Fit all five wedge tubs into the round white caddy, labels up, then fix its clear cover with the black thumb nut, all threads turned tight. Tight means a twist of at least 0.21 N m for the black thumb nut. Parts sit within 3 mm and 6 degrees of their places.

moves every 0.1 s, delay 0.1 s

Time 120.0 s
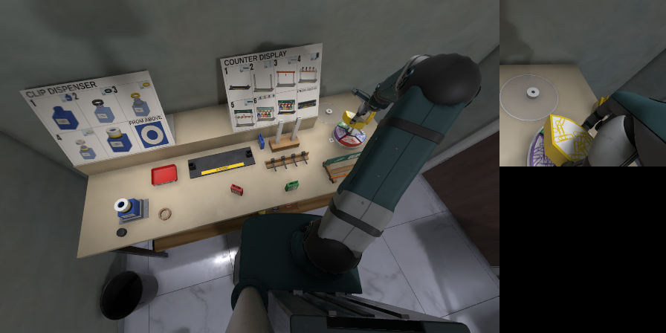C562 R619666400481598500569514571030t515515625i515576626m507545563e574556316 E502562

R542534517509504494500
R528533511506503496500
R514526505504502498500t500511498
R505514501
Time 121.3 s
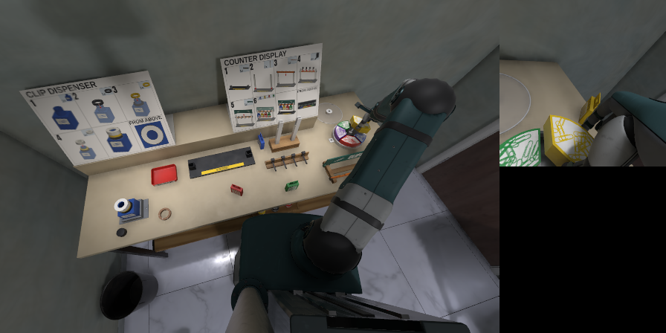C562 R634683407488599512574501567030t514516624i515576626m507545563e585573324 E502562

R500506500501501500500
R500505500
R500505499
R500505500
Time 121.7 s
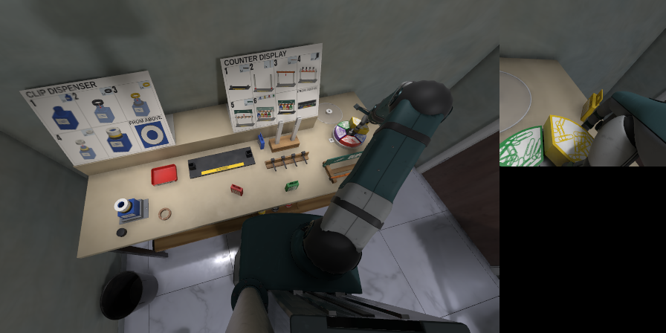C562 R634685407487598513575501567030t514516624i515576626m507545563e585574325 E502562

R500506500
R500506500
R500505500
R500505500
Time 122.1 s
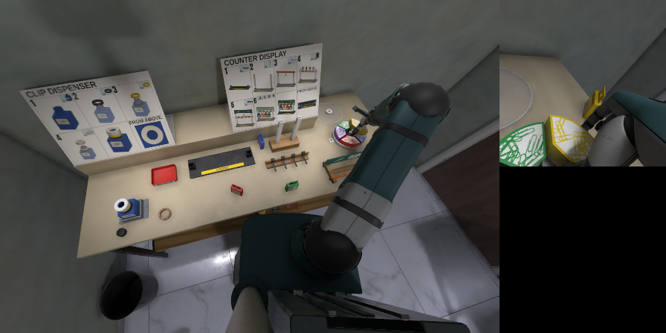C562 R634688407487598513575501567030t514516624i515576626m507545563e586576325 E502562

R500505500
R500505500
R500505500
R500505500
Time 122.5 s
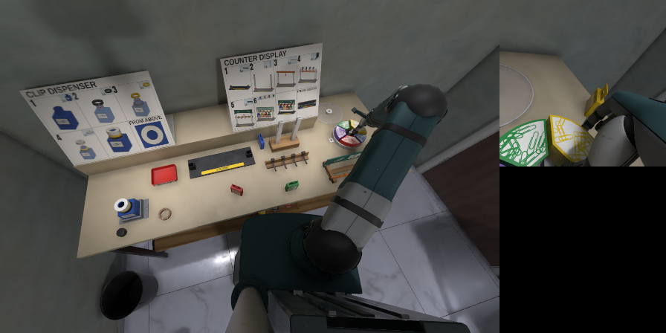C562 R634690407487598513575501567030t514516624i515576626m507545563e586577326 E502562

R500505499
R500504499
R499502500
R499501500
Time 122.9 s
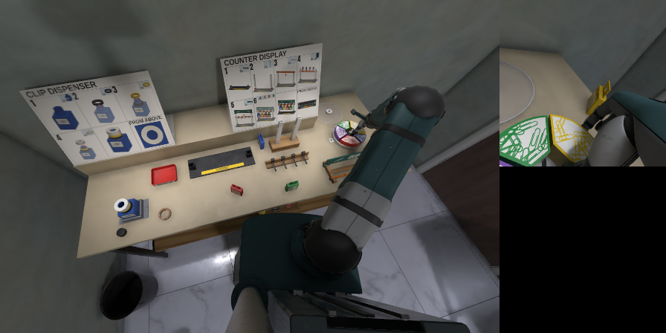C562 R634692407487598513575501567029t514516624i515576626m507545563e586579327 E502562

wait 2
Rt501505499i501494499
R500499500t499500500i500499500
R500498500t500498500i500502500
R500497500t500496500i500504500
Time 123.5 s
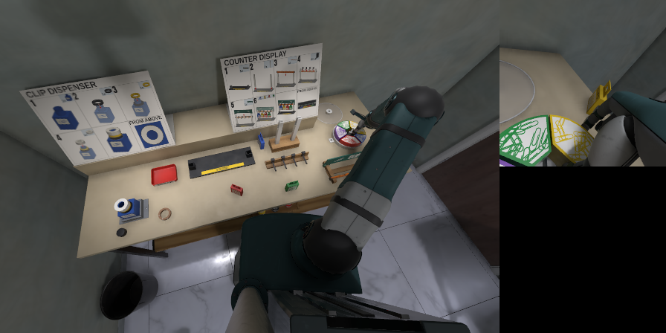C562 R634692407487598513575501567031t514515624i515577626m507545563e586579327 E502562

R500496500t500496500i500504500
R500493500
R500486500t501499500i500502500m500499505
R500480500m500500506
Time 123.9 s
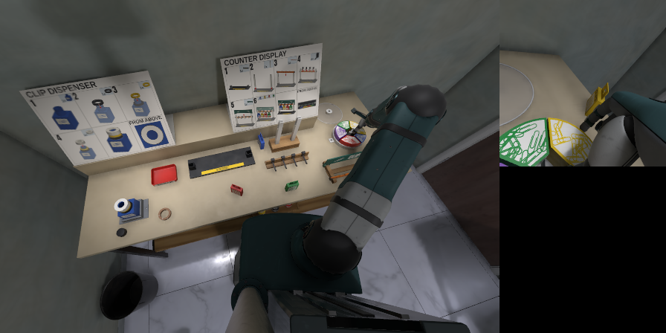C562 R634690407487598513575501567037t514511624i515581626m507545563e586578326 E502562

R500479500t501501500m499500507
R500483500m499500506
R500491500m500499505
hold
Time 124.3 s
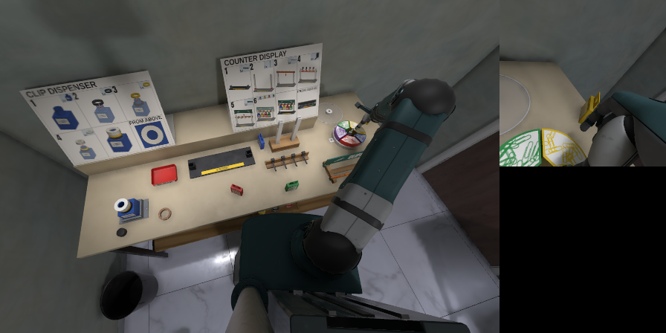C562 R634682407487598513575501567036t515512624i515582626m506544572e585572324 E502562

Rm500500502
hold
R498499501t500505500i500496500
R493498508502501501500
R486497518504502503500i500495500
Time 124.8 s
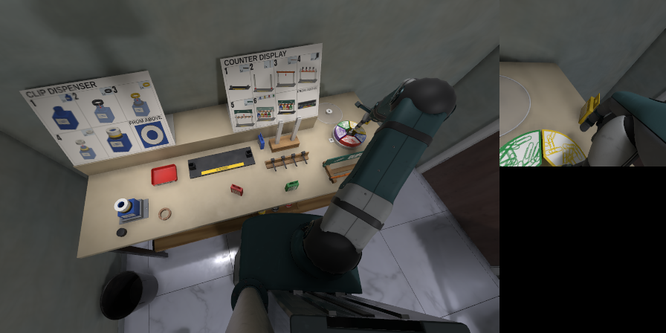C562 R634682407487598513575501567033t515514624i515580626m506544574e584572324 E502562

R478501529504501503500t500504500i500496499m500500499
R471507537504499503500t500499500i500499500m501500500
R469511541504498503500t500500501m500500501
R468513541504498503500t500499500i500501500m500500501
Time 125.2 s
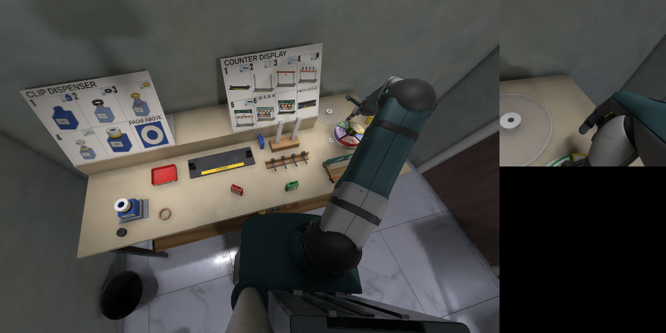C562 R624683421483597519575500566028t515517624i515577625m506544574e581576329 E502562

R468513541504499503500
R470513539505499504500
R477511530505501503500
R485507519504502503500
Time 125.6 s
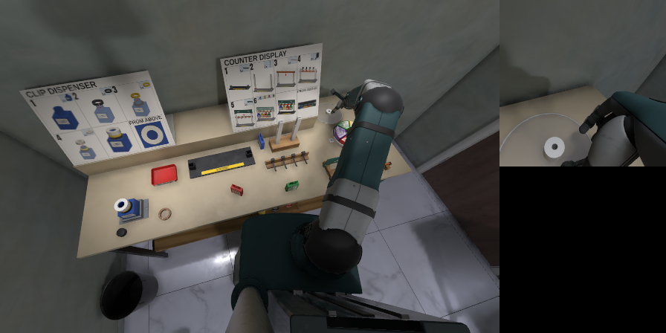C562 R611689438477594524574500568029t515516624i515577625m506544575e576587336 E502562

R492503509503502502500
hold
hold
hold
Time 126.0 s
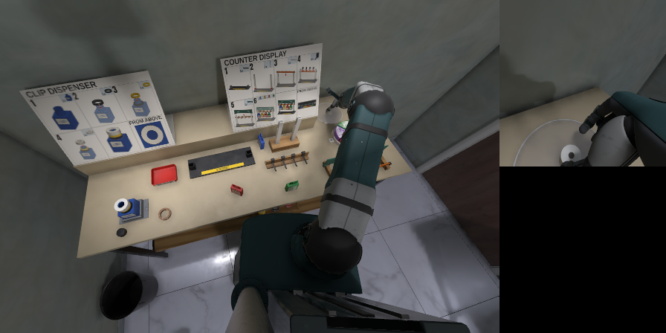C562 R608690441476593528575500566029t515516624i515577625m506544575e574592339 E502562

R501505500
R501511500
R501515501
R500515501
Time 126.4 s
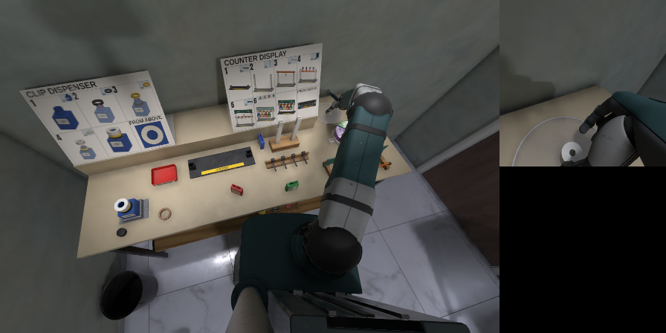C562 R608693441476593528575500566029t515516624i515577625m506544575e574593339 E502562

R500512500
R500508500
R500504500
R500502499
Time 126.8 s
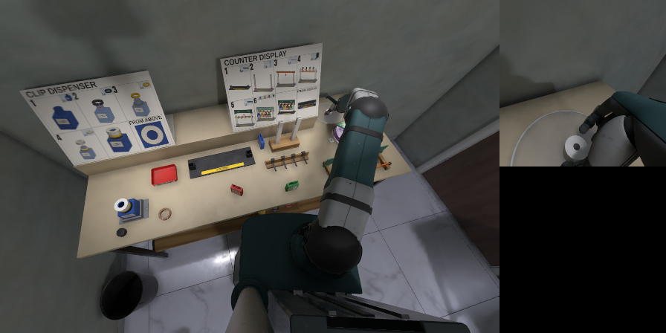C562 R608697442476593528575500566029t515516624i515577625m506544575e574598340 E502562

hold
hold
Rt500505500i500495500
hold
hold
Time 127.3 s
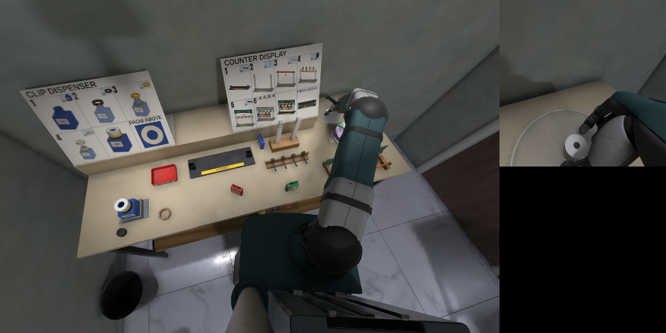C562 R608698442476593528575500566026t515518624i515575625m506544575e574598340 E502562

Rt500504500i500496500
Rt500504500i500496500
Ri500496500
Rt500504500i500496500
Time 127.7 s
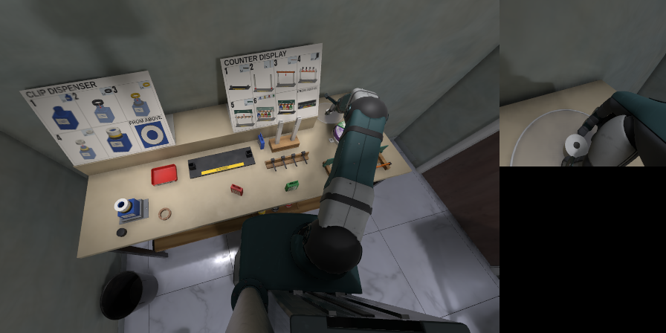C562 R608698442476593528575500566019t516523624i515570625m506544575e574598340 E502562

Rt500504500i500496500
Rt499504500i499496500
Rt499500500i500499500
Rt500505499i501495499m500500499
Rt500510497i502490497m500500497
Rt501513496i502487496
Rm500500497
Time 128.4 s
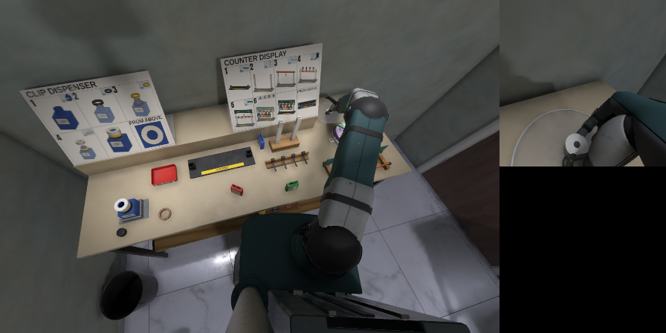C562 R608698442476593528575500566014t516526624i516566625m506544574e574598340 E502562

Rt500509498i501492498m500500497
Rt500506499i500495499m500500497
Rm500500497
R500499500m500500497
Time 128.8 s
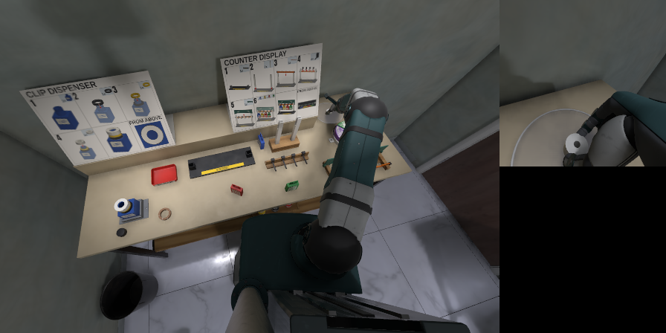C562 R608698442476593528575500566014t516526624i516566625m506544570e574598340 E502562

R500494500t500506499m500500497
R500487499
R502475494500501500500
R505465488
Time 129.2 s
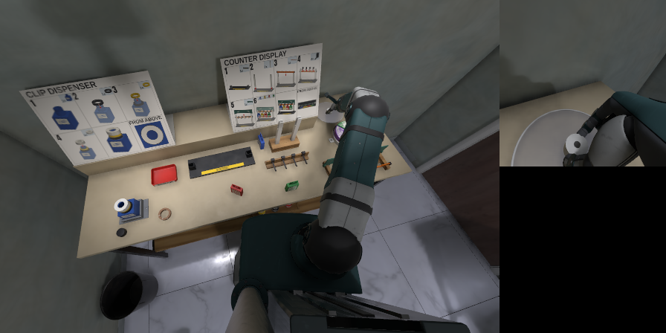C562 R608695441476593528575500566014t515525624i515566625m506544566e574596339 E502562

R509465478500502500500t501507499i501493499m500501499
R512470469500504500500t501509498i501492498m500501498
R514477463499505500500t501510498i501490498
R515483460499505500500t501511498i501489497m500500498
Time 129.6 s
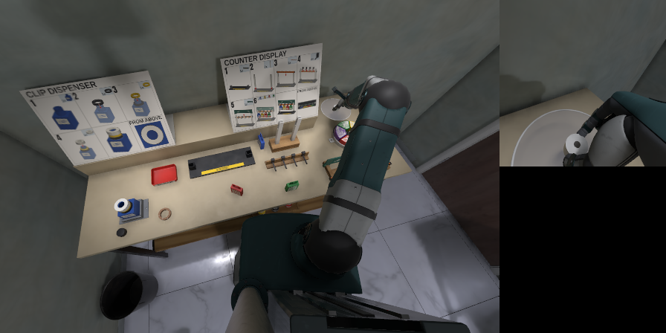C562 R612682433477593529578499563014t515526624i515566625m506544565e575579333 E502562

R516489458499505500500t502512497i502488496
R516493457499506500500t501513497
R517497456500506500500
R516501458500506500500
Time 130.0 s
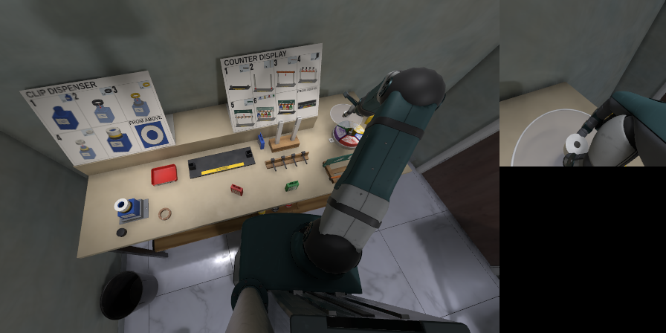C562 R618676415479593531582500557014t516526624i515566625m507544563e577567325 E502562

R512506468499505500500
R508508479499503501500
R505506490
hold
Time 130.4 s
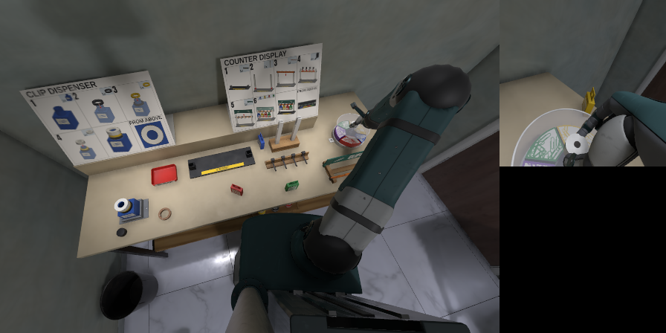C562 R623678401481593532586500551014t515526624i516566625m507544563e579562320 E502562

R501500499500500500500
hold
hold
R500501501
R500503501
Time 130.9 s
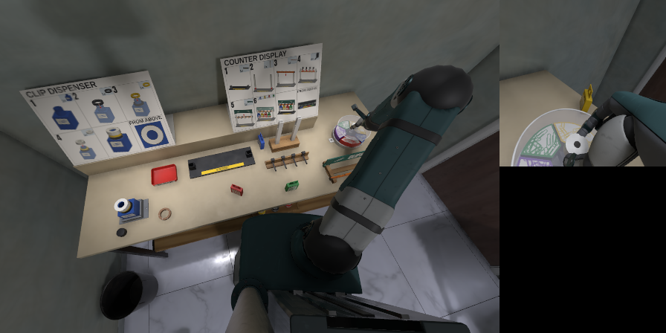C562 R624679400481593532586500550014t515526624i516566625m507544563e580563319 E502562

R500505500
R501505500
R500505500
R500506500
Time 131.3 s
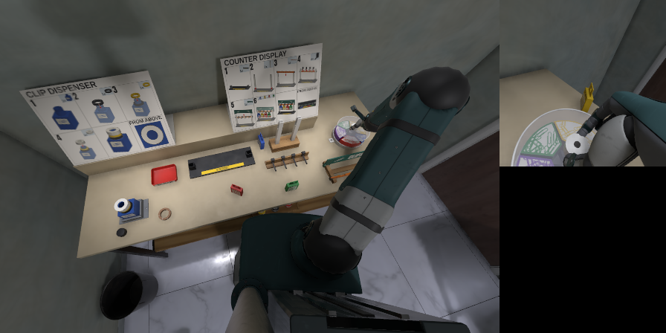C562 R624680400481593532586500550014t515526624i516566625m507544563e580564320 E502562

R500506500
R500505500
R500505500
R500505500t502513497i501488497
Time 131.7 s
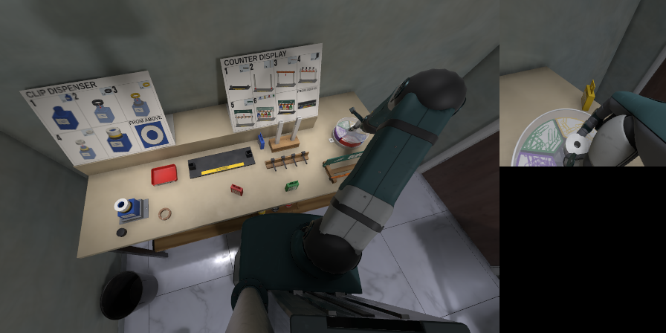C562 R624683400481593532586500550014t515526624i516566625m507544563e581565321 E502562

R500505499
R500505499
R500505500
R500505500
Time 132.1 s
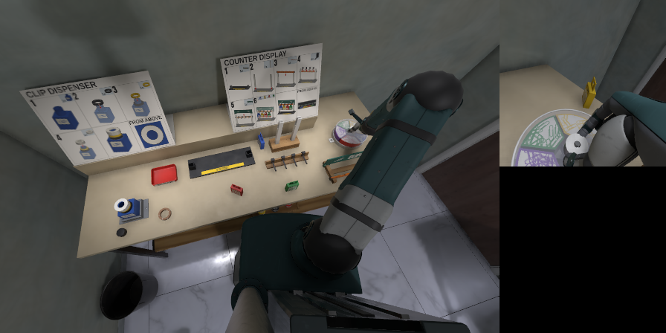C562 R624685400481593532586500550014t516526624i515566625m507544563e582567322 E502562

R500504500
R500503500
R500502500
hold
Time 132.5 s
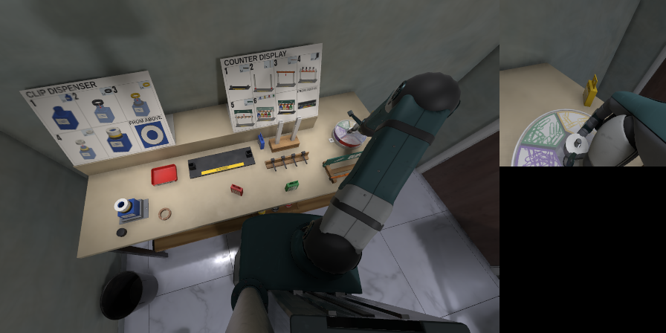C562 R624687400481593532586500550014t516526624i515566625m507544563e582568323 E502562

hold
R500500500t501506499i501494499
R500499500t499500500i500499500
Rt500498500i500502500
R500498500t500496500i500504500
R500496500t500492500i500509500m500499503
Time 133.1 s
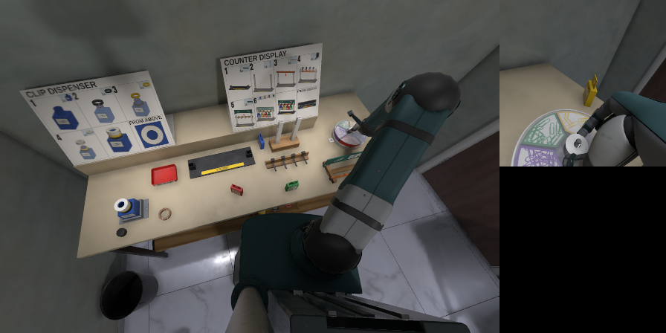C562 R624687400481593532586500550016t516525624i515567625m507544563e582568323 E502562

R500494500m500500506
R500489500m500499507
R500484500t500498500m500500506
R500483500m500500505
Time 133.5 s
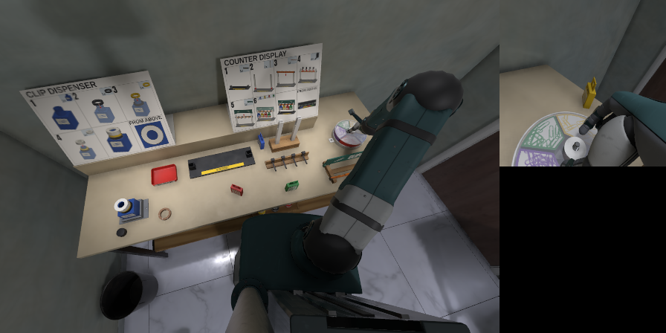C562 R624684400481593532586500550027t515518624i515576625m507544568e581566322 E502562

R500486500m500500504
R500492500
hold
R500499500
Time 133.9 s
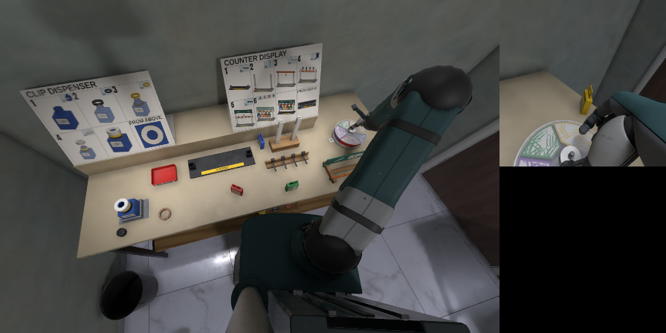C562 R624678400481593532586500550028t515517624i515576625m507543574e580563320 E502562

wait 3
Ri501502500m500500501
Rt500493501i502509502m499501512
Rt500483501i504516501m498511532
Rt500476499i505523499m499539546
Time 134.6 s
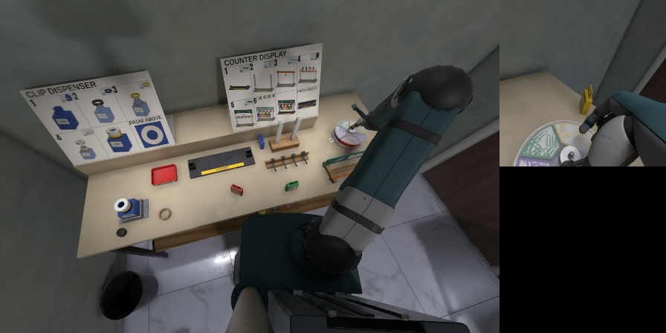C562 R624678400481593532586500550030t515516625i516579626m506543577e580562319 E502562

Rt500477498i506521498m501559538
Ri505513498m502545519
Ri504505499m502530503
hold
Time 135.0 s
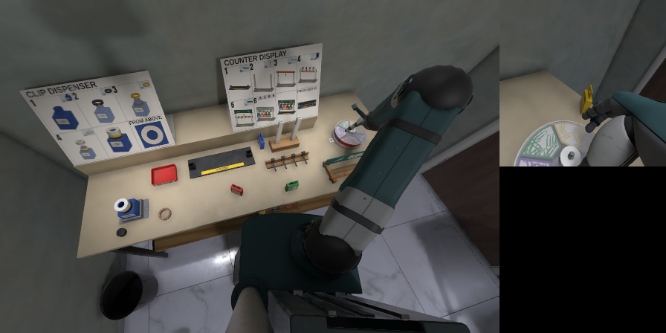C562 R624678400481593532586500550095t515490623i522605625m506594626e580563319 E502562

hold
hold
hold
R496491499494498502500t500516501i500488501m500488500
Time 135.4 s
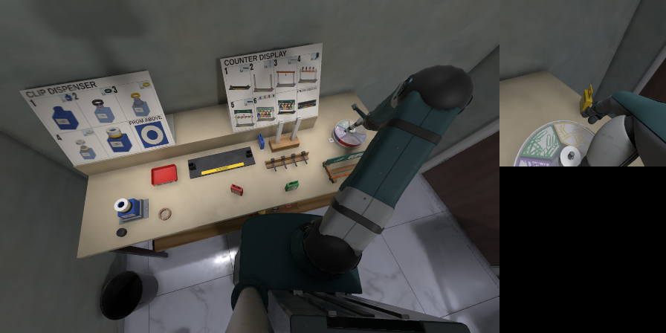C562 R624678400481593532586500550096t515487623i524605624m507606625e580562319 E502562

R490482497489496504500
R475475490485493506500t500514501i500488500m500488500
R460472484483490507500t500512500i500490500m500488500
R451474480484489506500t500514500i500489500m500488500
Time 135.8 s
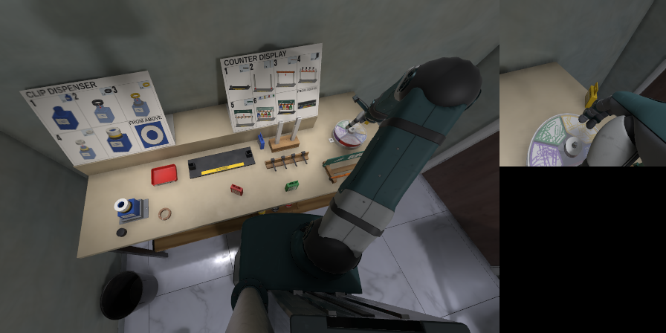C562 R616670397473595514582515556074t515503624i524592625m507593625e576557317 E502562

R447479478486489505500i500488500m500488500
R446483478489488504500t500504500i500491500m500494500
R445485477490488503500t500502500i500495500m500495500
R444487477491488503500t499500500i500499500m500499500
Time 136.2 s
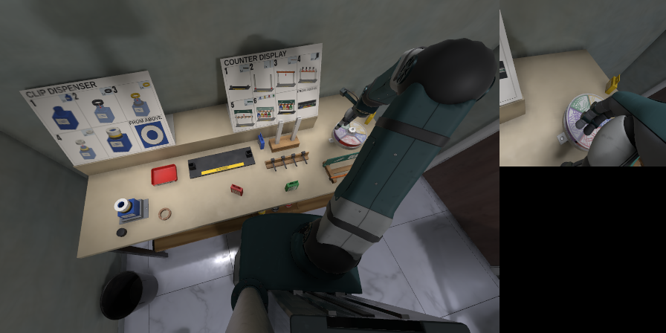C562 R594662386467594492570530565049t515515624i524579626m507581625e566547310 E502562

R443488477492487502500t500505499i500498499m500497499
R442489477493486502500t500501500i500498500m500499500
R442490476493486501500t500506500i500496500m500496500
R441491476494485501500t500501500i500499500m500499500
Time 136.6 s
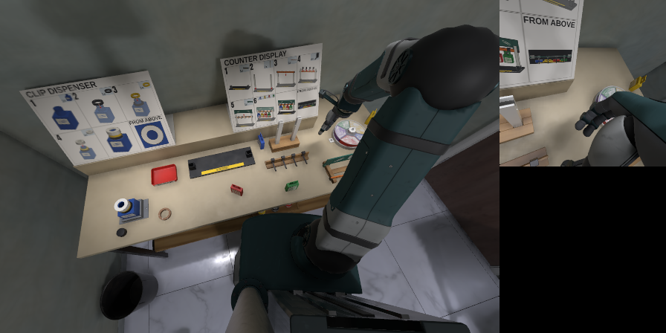C562 R571656375468591476556539573045t515517624i524576625m507578625e556540302 E502562

R441492476495485501500t500499500i500501500m500499500
R441493476495484500500
R440493476496483500500
R440494476496482500500
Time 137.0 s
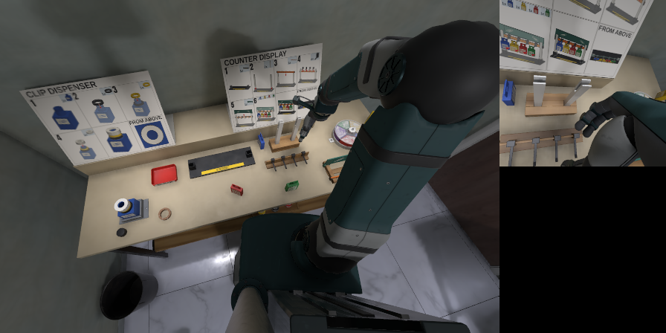C562 R547653365475589463537545581044t515518624i524576625m507577625e547535294 E502562

R440495475497481500500
R439496475498480500500
R439496474498479499500
R439496474498479499500
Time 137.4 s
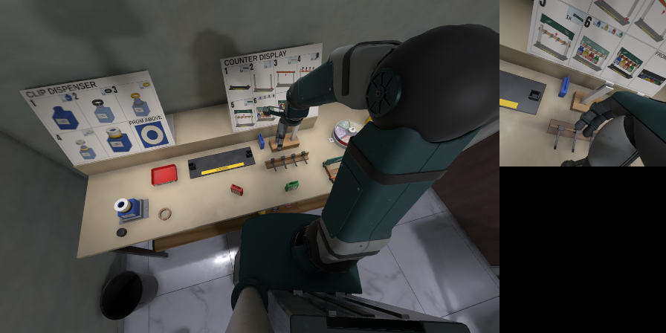C562 R523650354487588454513548587044t515517624i524577625m507577625e540532287 E502562

R439497473499478499500
R438498473499478500500
R438499473500478500500
R438499473500479500500
